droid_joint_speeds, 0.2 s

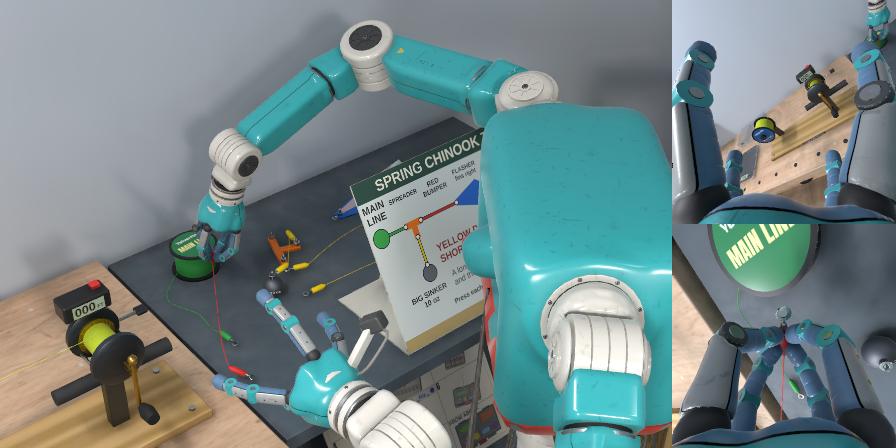R joints 77 59 -92 83 83 -56 -105, 573 -334 82, 27 -1 -96, -82 52 -24, 7, tips 0 -10 120, 11 0 122, 0 11 122, -11 0 121. L joints 7 57 33 130 -75 56 -102, 394 322 431, 66 -75 -7, -74 -67 5, 126, tips 0 73 123, 73 0 123, 0 -73 123, -73 0 123. Torso joints 525. Base. Camera 278 1261 1258, 4 -82 -57, -100 -3 -3

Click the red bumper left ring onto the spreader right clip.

[-0.09, 0.33, 0.04, 0.30, -0.54, 0.14, 1.50, 1.00, 0.000, 0.000, 0.000, 0.000, 0.000, 0.000, 0.000, 0.000, 0.000, 0.000, 0.000, 0.000, 0.00, 0.00, 0.00, 0.00, 0.00, 0.00, 0.00, 0.00, 0.000, 0.000, 0.000, 0.000, 0.000, 0.000, 0.000, 0.000, 0.000, 0.000, 0.000, 0.000, 0.000, 0.000, 0.000, 0.00]
